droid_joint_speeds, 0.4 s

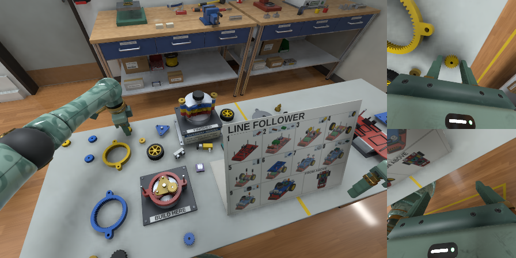R joints -6 52 26 115 164 164 111, 298 -496 115, -11 0 -99, 1 -100 0, 110. L joints 67 24 -61 45 90 -97 -25, 607 292 16, 1 0 -100, 94 33 1, 43. Torso joints 336. Base. Head 0 50. Camera 144 0 568, 64 0 -77, 0 -100 0

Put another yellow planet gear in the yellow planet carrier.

[0.00, 0.00, 0.00, 0.00, 0.00, 0.00, 0.00, 0.00, 0.00, -0.01, 0.00, -0.02, 0.00, 0.01, -0.01, 1.00, 0.000, 0.000, 0.000, 0.000, 0.00, 0.00]
